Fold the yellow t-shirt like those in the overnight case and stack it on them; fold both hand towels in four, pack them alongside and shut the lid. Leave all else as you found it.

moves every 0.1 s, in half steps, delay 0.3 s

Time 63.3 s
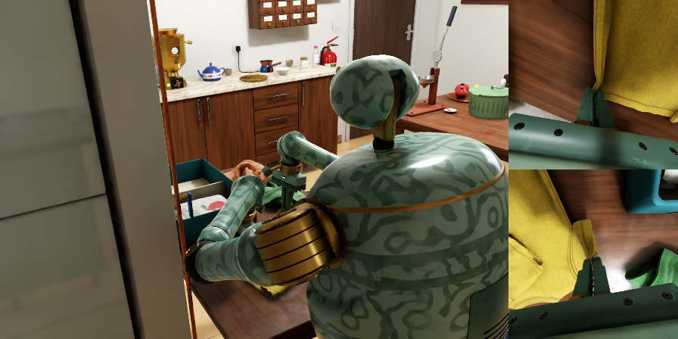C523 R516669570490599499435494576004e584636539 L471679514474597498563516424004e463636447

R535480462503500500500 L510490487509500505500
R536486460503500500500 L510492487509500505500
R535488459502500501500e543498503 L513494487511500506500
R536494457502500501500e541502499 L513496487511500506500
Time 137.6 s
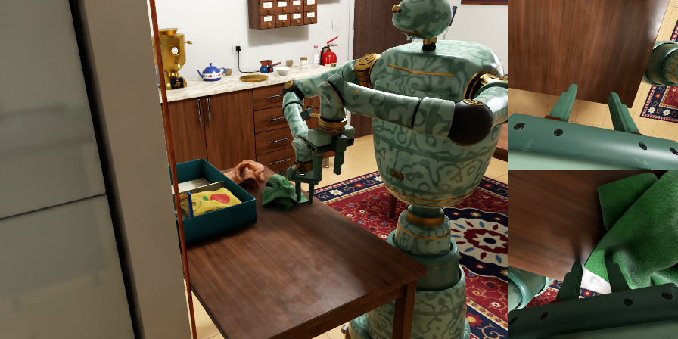C523 R532684611499600500410499544026e530598675 L537615509494599511588500547051e603571469

R485506509501500498490
R489506507501500498490
R496506505500500500495
R499506504500500500495
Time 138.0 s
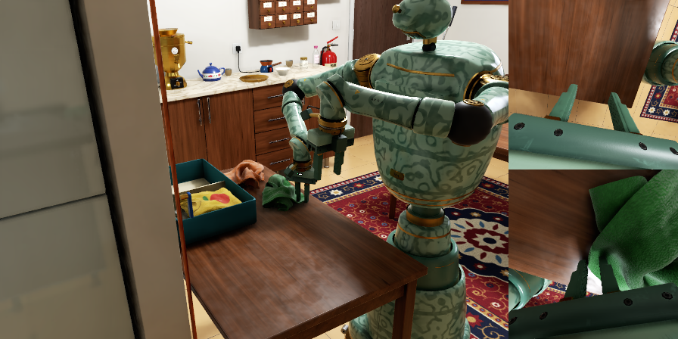C523 R530684612500600500410500544009e530597676 L537615509494599511588500547051e603571469

R500506503500500500495
hold
hold
hold
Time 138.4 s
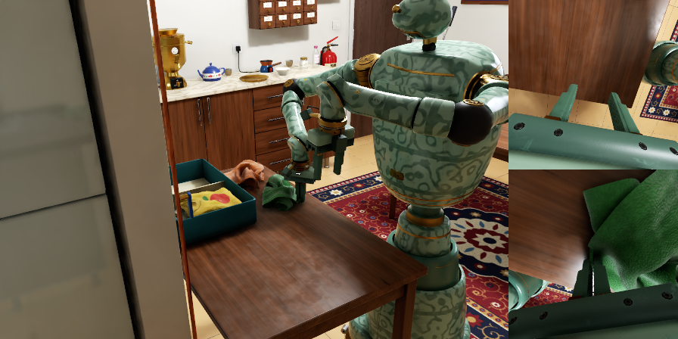C523 R529684612499600500410499544005e530597676 L537615509494599511588500547051e603571469

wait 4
R499494502 L501500498502500501500
R496480499500502497500 L504500498503500502500
R492460494497500498500 L507502498506500502500
R492442491 L508502496508500503503
R490428490497500498500 L509502495511500506500
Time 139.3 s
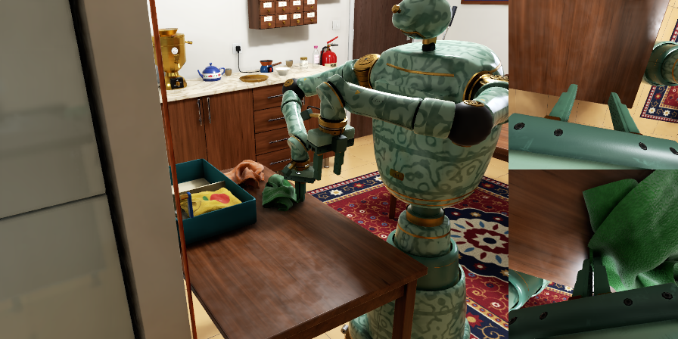C523 R529683612500600500410500544004e530596677 L537615509494599512588500547051e603572468

R486418489 L511502493512500507500
R484414488497500498500 L511504493512500507500
R485412483495498496500 L511504493512500507500
R486414476492492497500 L512502494512500507500
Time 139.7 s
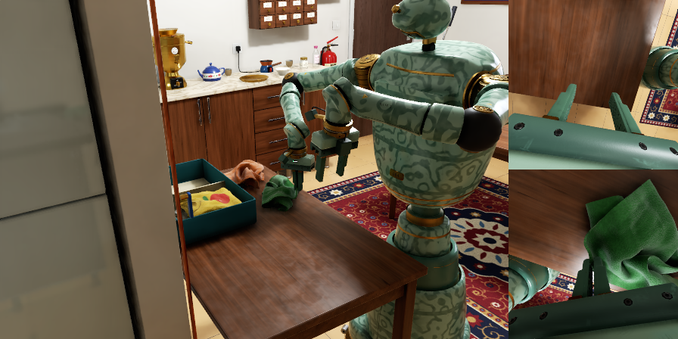C523 R526668610501600497410502544004e530589679 L539616507490598519588500547054e608575465

R487418467487482497500 L512502494512498507504
R491420460485478496500 L512504494512498507500
R491420457485476496500 L511504493512500507500
R489420456482476496500e490468487 L511502493512502507500
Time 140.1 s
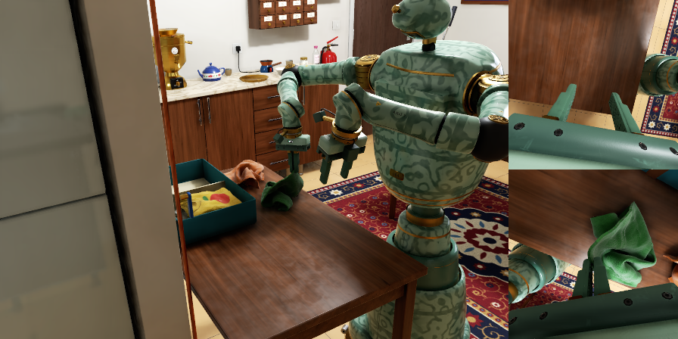C523 R523649605503600491407506537004e529582680 L541617506485595528588500547058e614579461

R489420456482476496490e490470484 L511502493513500505500
R492418455484474498500 L512502494513500505500
R493420457484474498500 L512504494512500507504
R491418457482476496500 L512504494512500507500
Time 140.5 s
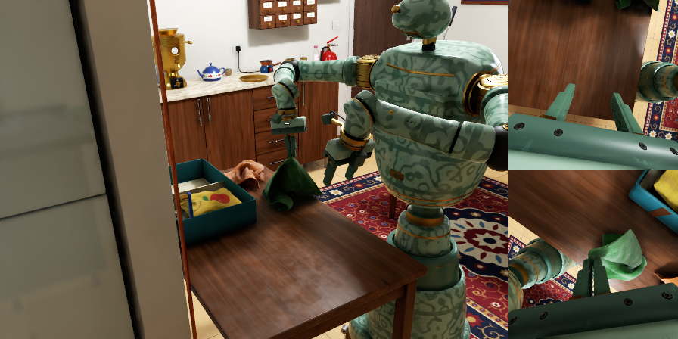C523 R520631595508598480403512519004e527576677 L544617504480591537588500547058e620583458

R491418457482476496500 L512502494512500507500
R496420456481476498500 L511500493512500507500
R501420453478478498500 L512502491512500507503
R507422452476482499500 L512502494513500505500
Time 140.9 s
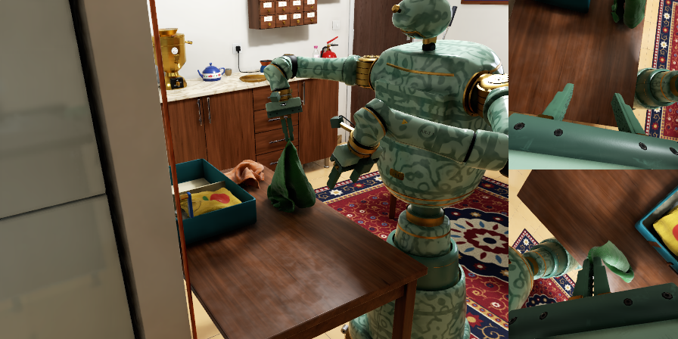C523 R518613586515594470401515499004e524572672 L546618503475586545588500547062e627586457

R511424450474482500500 L512502494513498505500
R514422450472482501500 L511502493512498507500
R515420448473482499500 L512502491512500507500
R514422450473484499500 L513502493512500507500
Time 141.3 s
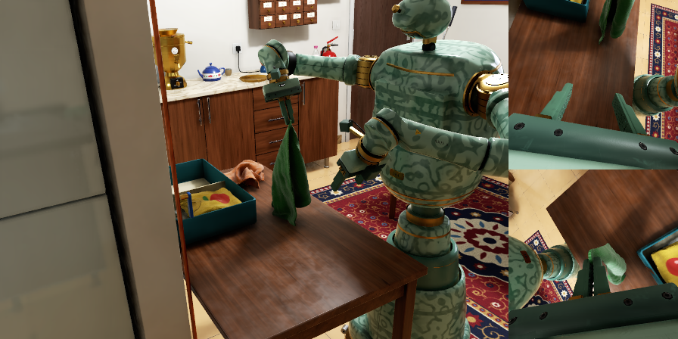C523 R519596575521588457403514482004e522568666 L548619501471580553588500548065e633589455

R514422450473484499500 L511502493512500507504
R515422451473482499500 L511502493512500507500
R514422453474482500500 L512502494511500506500
R512432459477486500500 L511500493511500506500
